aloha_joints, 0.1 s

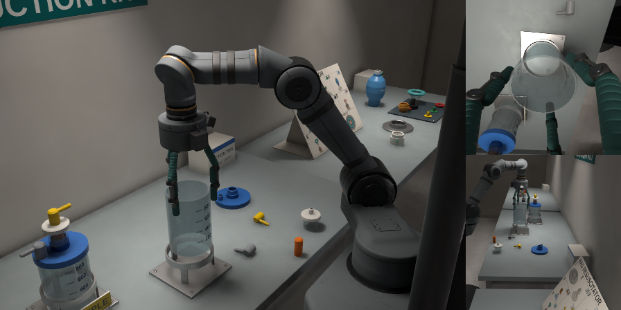R joints 50 -87 28 62 -35 109 -133, 476 126 204, -1 0 -100, -70 -71 1, 99. Torso joints 654. Camera -172 782 740, 56 -71 -42, -79 -61 -2
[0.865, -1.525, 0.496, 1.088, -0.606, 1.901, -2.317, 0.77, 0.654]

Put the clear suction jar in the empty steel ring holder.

[0.871, -1.531, 0.503, 1.090, -0.599, 1.886, -2.307, 0.73, 0.654]
